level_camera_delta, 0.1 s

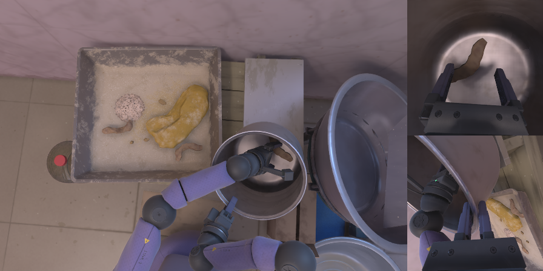R 72 890 -55, 45 55 70, -36 83 -43, 11. L 202 935 78, 67 70 24, -22 50 -84, 64. Camera 1128, 0 99 15, 100 0 0

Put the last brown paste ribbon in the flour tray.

R500499500502500499497 L503507503500500500500
